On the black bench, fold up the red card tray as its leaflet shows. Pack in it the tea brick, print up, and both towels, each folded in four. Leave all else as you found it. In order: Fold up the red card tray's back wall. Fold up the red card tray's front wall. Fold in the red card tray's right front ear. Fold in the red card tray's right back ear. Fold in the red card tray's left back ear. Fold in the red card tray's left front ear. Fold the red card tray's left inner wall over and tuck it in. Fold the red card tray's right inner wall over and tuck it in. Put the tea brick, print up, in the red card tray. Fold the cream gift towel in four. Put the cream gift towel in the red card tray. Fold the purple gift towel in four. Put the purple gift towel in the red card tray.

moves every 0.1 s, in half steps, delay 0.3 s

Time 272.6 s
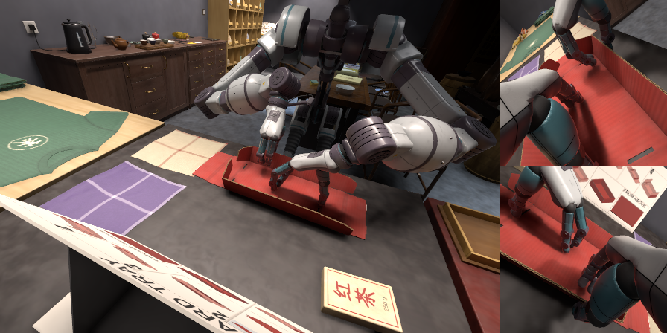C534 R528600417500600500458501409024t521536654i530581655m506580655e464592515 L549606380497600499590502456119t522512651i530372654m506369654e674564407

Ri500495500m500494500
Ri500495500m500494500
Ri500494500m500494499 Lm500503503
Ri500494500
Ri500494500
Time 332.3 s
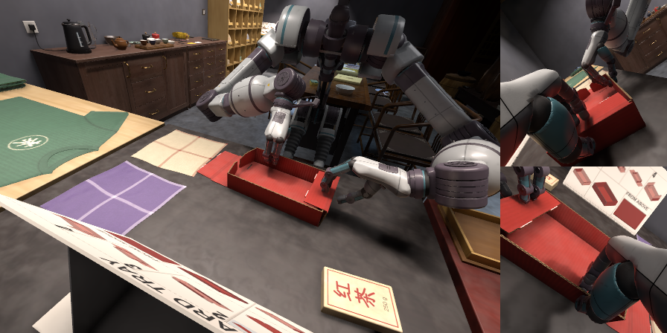C534 R532600414500600500458500409000t521544652i528562654m506561654e467593511 L571594369457587523577549458031t521468653i530416655m506415656e693570417

R502510498t503516495i500489495m500495497
R502508498t500502500i500499500m500499500 Lm500501500
R502506498t500499500i500501500m500501500
R500506500500500500500 Lm500502500
R500500500i500501500m500501500
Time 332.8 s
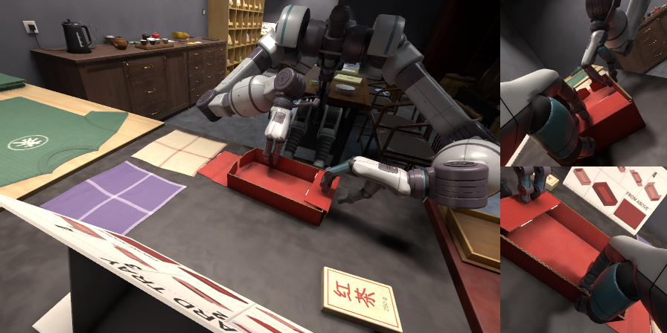C534 R532599414500600500458500409000t520543653i528563654m506561654e467593511 L571594369457587523577549458032t521468653i530416655m506415655e693570417

R502484502t501500500i500501500m500501500
R502464502t500496500i500504500m500505500 Lm500503499
R502448502t501492500i501514501m500511499
R496448492500502500500t501489500i501516500m500516500
R487456475500506500500t501489500i501515500m500516500
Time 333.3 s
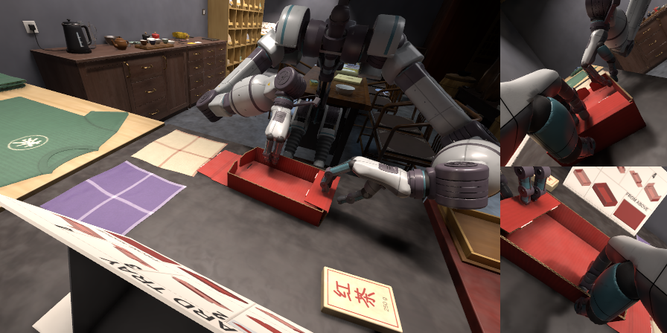C534 R533597415500600500458500409004t521541653i528565654m506564654e467592509 L571594369457587523577549458031t521468653i530416655m506415655e693570417

R476470457502508500500t500490500i501511500m500514501
R469480442502508500500t500495500e502476464 Lm500502500
R465488434500508500500t500499500m500504500e499476470
R465496432e499480476
R467500434t500502500
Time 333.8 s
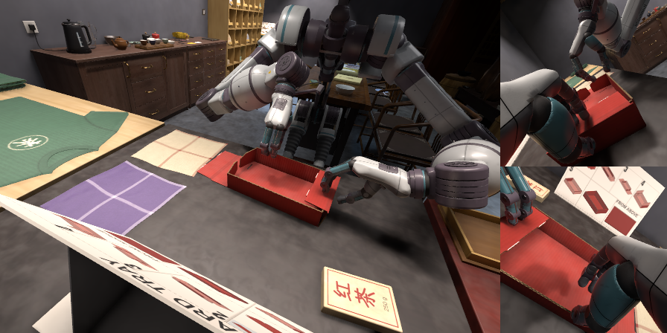C534 R528586406500600501454501411040t521526653i530586654m506587655e468588501 L571594369457587523577549458031t521468653i530416655m506416654e693570417

R469502434t500502500
R469500436
R471502437
R469502438
R471506439e503484480
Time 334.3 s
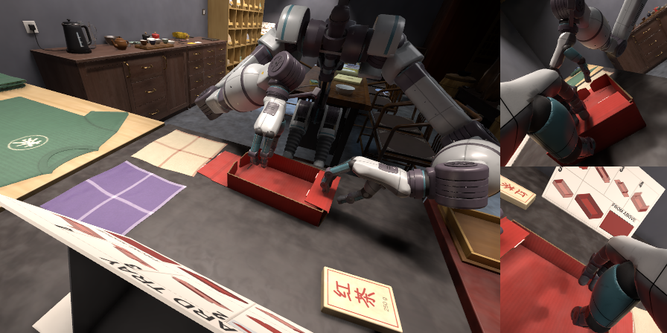C534 R521586391500600501452501412038t521528653i530587655m506587654e469584494 L571594369457587523577549458031t521468653i530416655m506416654e693570417

R471514443
R474530451
R482546465
R491554484
R496552496
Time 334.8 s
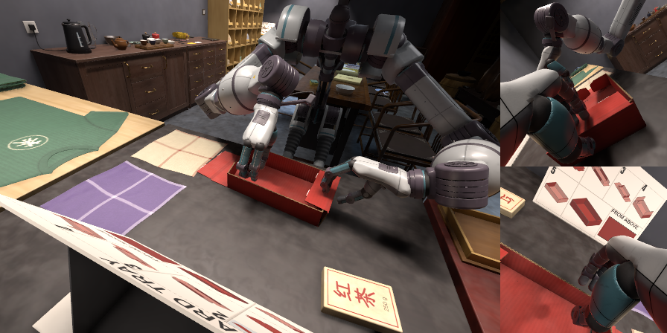C534 R514588377500600501452501412038t521529653i530587655m506587654e470580489 L571594369457587523577549458031t521468653i530416655m506416654e693570417

R500544500
R500532500
Lm501502500
hold
hold
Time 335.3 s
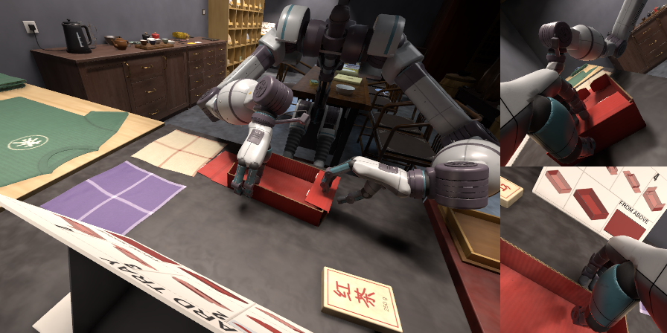C534 R512599374500600500452501412038t521529653i530587655m506587654e472585492 L571594369457587523576549458031t521468653i530416655m506416654e693570417

R498500496t500502500i500497500m500497500
R496498494t500504500i500495500m500495500 Lm500502500
hold
R500498498t500503500i500495500m500495500
Rt500503500i500495500m500495500 Lm499502499
Rt500503500i500495500m500495500
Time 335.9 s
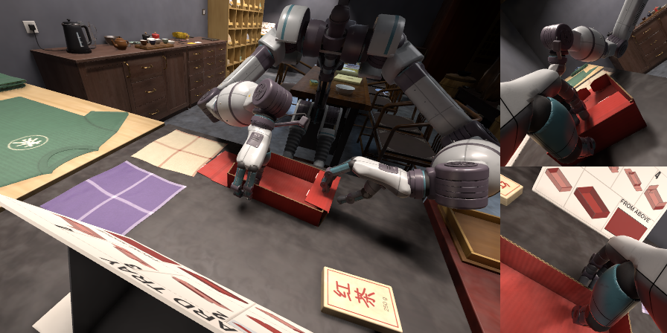C534 R512600374500600500452500412032t522531653i530583655m506583654e472585492 L571594369456587523577549458031t521468653i530416655m506416655e693570417

Rt500503500i500495500m500495500
Rt500503500i500495500m500495500
R500504500t500504500i500495500m500495500 Lm500502500
R500506500i500495500m500495500
R500510500t499504500i500495500m500495500
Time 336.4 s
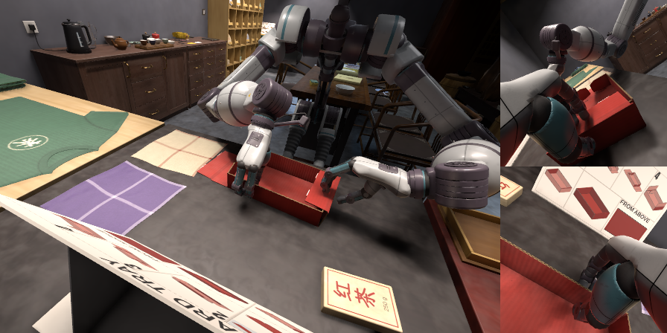C534 R512599374500600500452500412021t522535653i530576655m506576654e472585492 L571594369457587523577549458031t521468653i530416655m506416654e693570417

R498510498t499504500i500495500m500495500
R498510498t500504500i500494500m500495500 Lm500502500
R500508500t500504500m500495500
R500506500t500504500m500497500
R500504500t500504501
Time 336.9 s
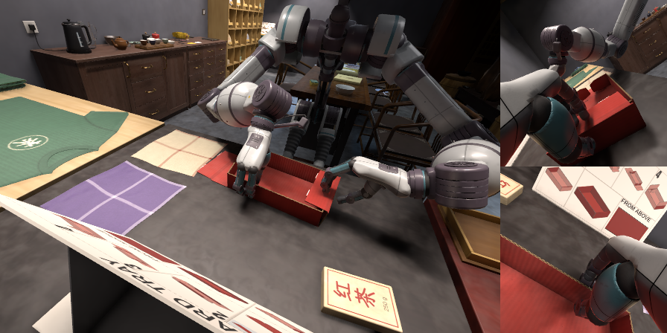C534 R512601374500600500452500412007t521541653i530568655m506568655e472586493 L571594369457587523576549458031t521468653i530416655m506416654e693570417

Rt500501499i500497499
Rt501508497i500493497m500497498
Rt502515494i499489495m501494497
R500504500t502518494i499488495m501493497
R500504500
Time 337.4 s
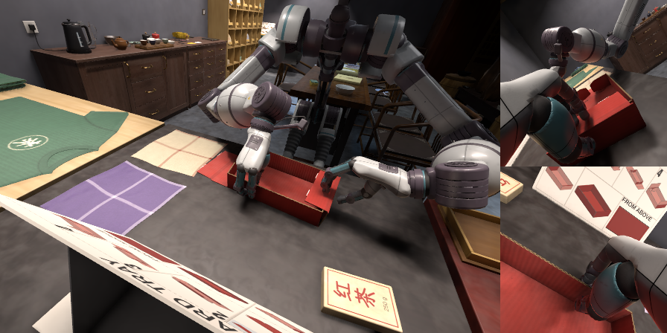C534 R512602374500600500452500412000t521544653i530565655m506565655e472586493 L571594369457587523576549458031t521468653i530416655m506416654e693570417

R500506500
Rm500495497 Lm501502500
R500508500
hold
R500510500
hold
R502510502
Lm500501500
hold
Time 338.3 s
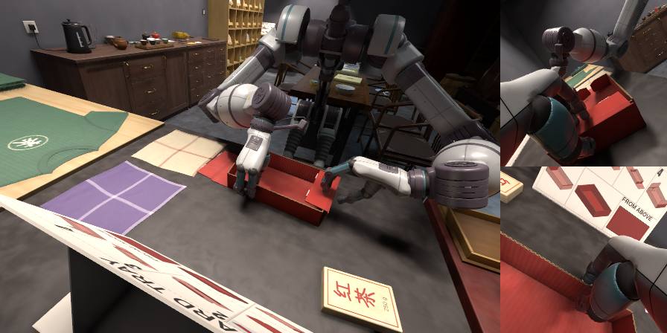C534 R512602374500600500452500412000t521545652i529563654m506564654e472586493 L571594369456587522577549458031t521468653i530416655m506416655e693570417

Lm499501500
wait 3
R502512502 L498504498t500498500i500504500m500504500
L494504502500500496500i500503500m500501500
L492506506t501491498i500507498m500504499
L490506508498500494500t501484496i500510497m500506498
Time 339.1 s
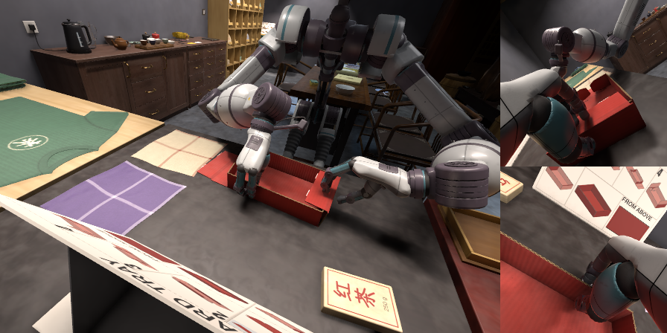C534 R512602374500600500452500412000t521546652i529564654m506564654e472586493 L571594369457587523576549458030t521467653i530417655m506417655e693570417

L490506508496500492500t500491498i500506498m500504499
L488506505495500488500t500501500i500501500m501500500
L488508505493500484500i500499500
R500512500 L490510504493500484500
L492510504491500484500
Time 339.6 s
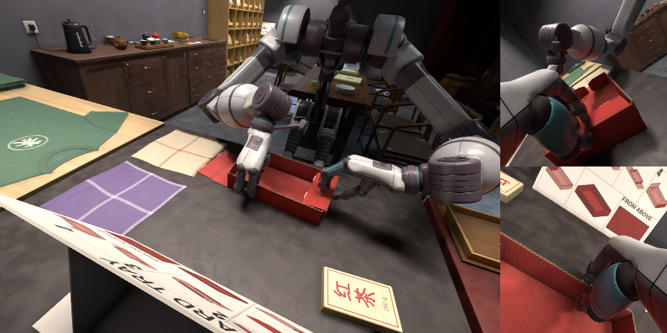C534 R512602374500600500452500412000t521546652i529564654m506564654e472586493 L568594370462590521579544457016t522458651i530423653m506420654e692569416

L496512502491500484500
L496514502491500484500
L496518502493500484500e495480488
L494520502493500484500
L496520500493500484500
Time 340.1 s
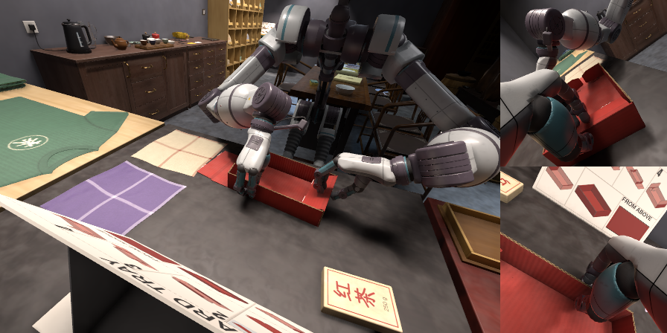C534 R512602374500600500452500412000t521546652i529563654m506564654e472586493 L567596371474596514584530455019t522460652i530423653m506420653e690565413

L496520500493500484500
L498518500493500484500
L498516500493500488500
L498516498494500490500
L500512498t500499500
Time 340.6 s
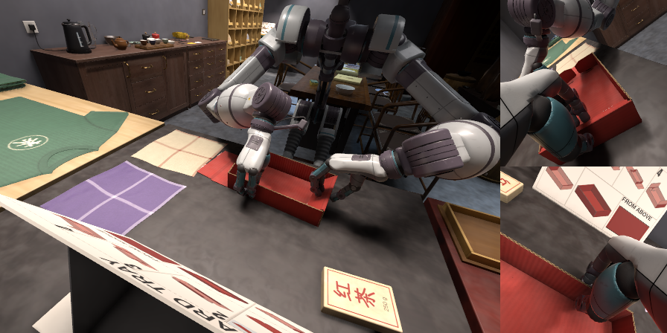C534 R512602374500600500452500412000t521546652i529563654m506564654e472586493 L567598371486599508587516453020t522461652i530422653m506419654e688561410

hold
hold
hold
L502510498498500496500
L502510498496500494500
L500508498496500492500
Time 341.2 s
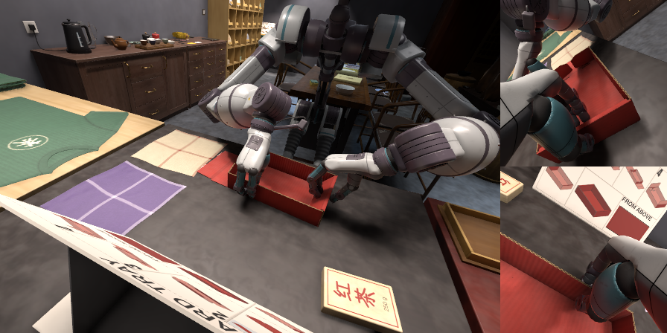C534 R512602374500600500452500412000t521546652i529563654m506564654e472586493 L567599372490599506588511453021t522462652i530422653m506420654e687560409

L502508498496500490500
L502506498496500490500
L502506498494500492500
L502506498496500494500i500502500
L502506498496502494500
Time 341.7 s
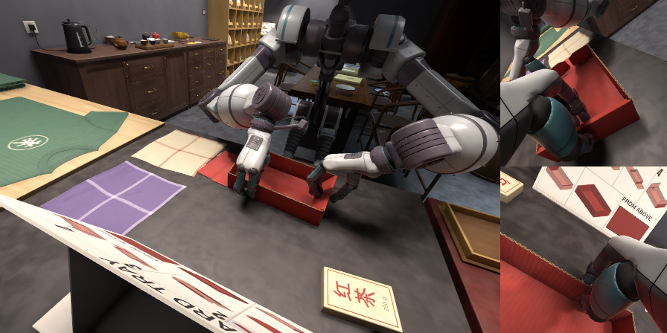C534 R512602374500600500452500412000t521546652i529563654m506564654e472586493 L567599372496600503588504453020t522461652i530421654m506420654e686558408

hold
hold
hold
hold
hold
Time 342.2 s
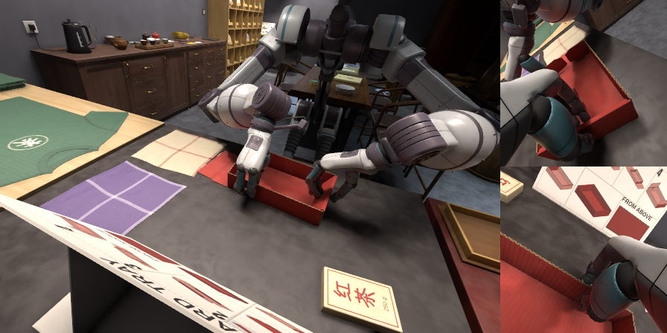C534 R512602374500600500452500412000t521546652i529563654m506564654e472586493 L567599372500600500588500452020t522461652i530421654m506420654e685557408

hold
Rm500496498
hold
hold
hold
L502504498
L502502498
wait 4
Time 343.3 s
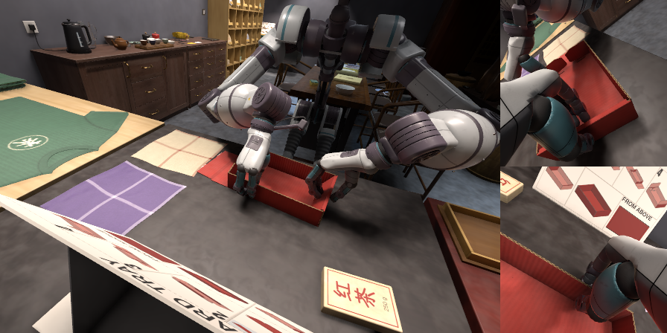C534 R512602374500600500452500412000t521546652i529563654m505564654e472586493 L567599372500600500588500452020t522461652i530421654m506419654e685557407

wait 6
Li501507500m499509499
Lm498508501
Lm498508501
Lt500498500m499509500
Lm500509498
Lt500497500i500504500
Lm501507497
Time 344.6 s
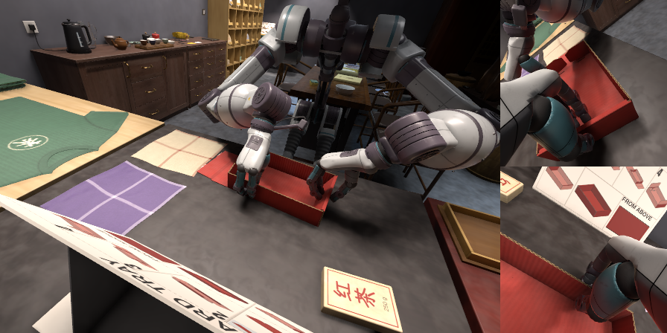C534 R512602374500600500452500412000t521546652i529563654m505564654e472586493 L567599372500600500588500452016t522462652i531425655m504425656e685557407

Li500504500
hold
hold
Lt501488497i498510496m502508496
Lt503474491i498519492m503512494
Rt501517494m501496499 Lt504464485i498526488m503516492
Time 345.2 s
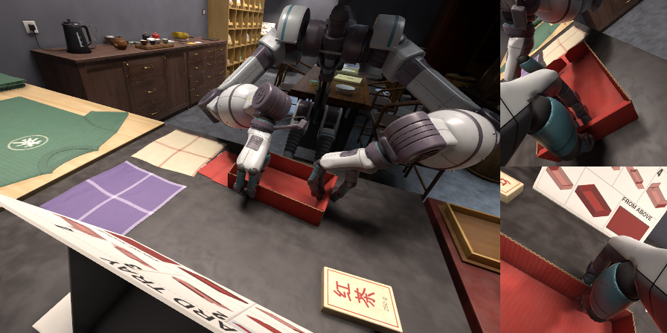C534 R512602374500600500452500412000t521546652i529563654m505564654e472586493 L567598372500600500588500452014t521462653i531428655m504427656e685557407

hold
Li498524489
Lm500515493
hold
hold
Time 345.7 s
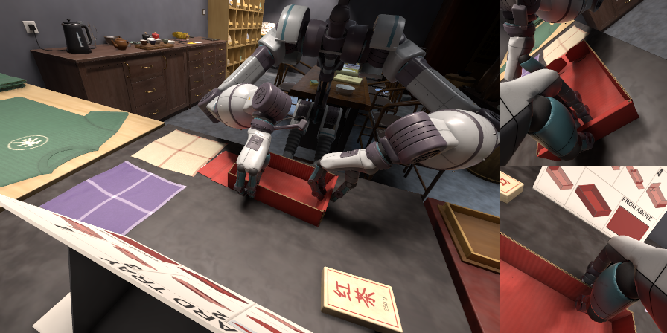C534 R512602374500600500452500412000t521546652i529563654m506564654e472586493 L567599371500600500588500452010t523460652i534430655m507429655e685557407

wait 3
Lt503464485
hold
hold
L504504498504500502500
L506502498506500506500
L506502498506502510500
L506502496506502510500
L506502496506500510500
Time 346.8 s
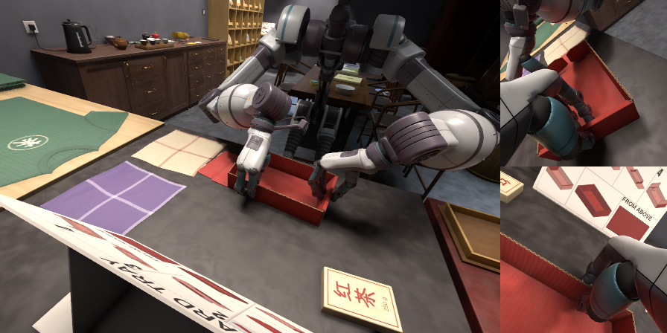C534 R512602374500600500452500412000t521546652i529563654m506564654e472586493 L567598371498600502588502453010t523460652i537431654m506429655e686558408

R500510500 L506502496506500510500t504465485i492524489
L506502498508502510500
L504500496508502510500
L502500496506500510500
L502502496506500510500
